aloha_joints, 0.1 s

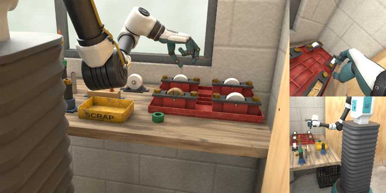R joints 14 12 90 -46 -90 74, 451 -454 189, 7 -37 -93, 14 -92 38, 32, tips 15 23 124, 24 70 125, 6 70 125, -10 40 66, -22 39 60. Torso joints 447. Base. Camera -542 -436 406, 93 12 -34, 13 -99 1
[0.251, 0.202, 1.577, -0.810, -1.568, 1.287, 0.33, 0.015, 0.023, 0.124, 0.024, 0.070, 0.125, 0.006, 0.070, 0.125, -0.010, 0.040, 0.066, -0.022, 0.039, 0.060, 0.447, 0.000, 0.000, 0.000]

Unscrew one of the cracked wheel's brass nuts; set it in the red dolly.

[0.429, 0.263, 1.335, -0.569, -1.810, 1.529, 0.33, 0.015, 0.023, 0.124, 0.024, 0.070, 0.125, 0.007, 0.070, 0.125, -0.010, 0.040, 0.067, -0.021, 0.039, 0.060, 0.447, 0.000, 0.000, 0.000]
